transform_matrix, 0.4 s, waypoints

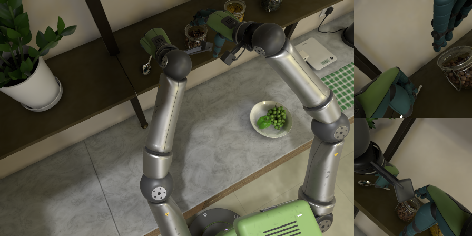R 627 -67 1608, 44 19 -88, 85 25 47, 96, tips 15 -12 123, 21 106 124, 4 106 125, -13 107 122, -28 104 102. L 687 69 1566, 45 3 -89, -89 -6 -45, 0, tips 21 -44 80, 18 -47 124, 6 -44 75, -10 -40 66, -23 -39 59. Camera 148 189 2173, 42 -12 -90, -38 -93 -5
right matrix: -0.307 0.847 0.435 0.627 0.950 0.248 0.187 -0.067 0.050 0.471 -0.881 1.608; gripper: 0.096; thumb: 0.015 -0.012 0.123; index: 0.021 0.106 0.124; middle: 0.004 0.106 0.125; ring: -0.013 0.107 0.122; little: -0.028 0.104 0.102
left matrix: 0.073 -0.892 0.445 0.687 -0.997 -0.065 0.033 0.069 -0.001 -0.446 -0.895 1.566; gripper: 0.000; thumb: 0.021 -0.044 0.080; index: 0.018 -0.047 0.124; middle: 0.006 -0.044 0.075; ring: -0.010 -0.040 0.066; little: -0.023 -0.039 0.059

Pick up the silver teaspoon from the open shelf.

right matrix: -0.307 0.846 0.435 0.628 0.950 0.248 0.188 -0.067 0.051 0.471 -0.881 1.608
left matrix: 0.081 -0.895 0.439 0.708 -0.997 -0.075 0.032 0.080 0.004 -0.440 -0.898 1.543; index: 0.017 -0.048 0.125; little: -0.022 -0.039 0.059
